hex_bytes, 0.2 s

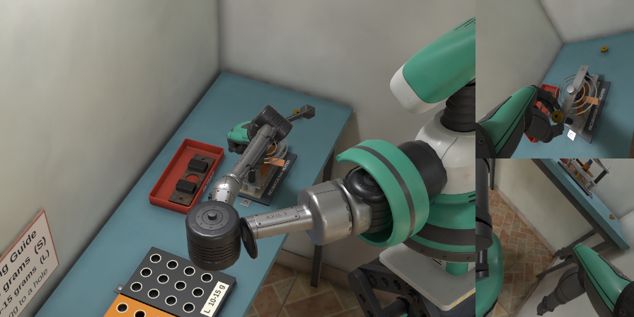R 466 1430 1321, 0 100 1, -99 0 17, 96, tips 15 -12 123, 21 106 124, 4 106 125, -12 107 122, -28 104 102. L 34 1203 1230, 1 100 0, 51 0 -86, 26, tips 15 -26 124, 24 -67 125, 6 -67 125, -10 -41 65, -21 -39 57. Base. Camera 2123, 0 70 71, 100 0 0

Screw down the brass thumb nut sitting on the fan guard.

8008008008008008000008008008008008008008008008008008008008008008007FB8027FC8158002F6BC28037F080080080F800800811800800800800800800800800800800
